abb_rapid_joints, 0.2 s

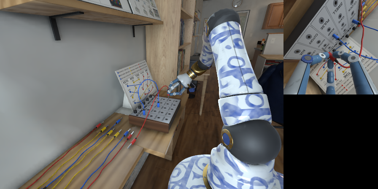R joints 56 35 -15 94 60 70 -124, 420 -383 138, 66 29 -70, 63 30 72, 13, tips 0 -14 145, 14 6 145, -13 7 146. Torso joints 524. Base. Camera 120 356 459, 53 -76 -39, -83 -56 -4
MoveAbsJ [55.9,34.6,-15.0,94.1,59.5,70.3,-124.3], vmax, fine, tool0;
g_MoveTo 12.8;
Set_thumb [0.0,-13.5,145.4];
Set_index [13.8,6.3,145.4];
Set_middle [-12.9,6.6,145.6];
Set_torso [523.6];
Set_base [0.0,0.0,0.0];

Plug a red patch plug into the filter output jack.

MoveAbsJ [56.3,35.7,-14.6,94.5,60.3,69.4,-125.7], vmax, fine, tool0;
g_MoveTo 9.8;
Set_thumb [0.0,-13.4,145.3];
Set_index [11.4,6.8,144.4];
Set_middle [-10.8,6.7,144.6];
Set_base [0.1,0.0,0.0];
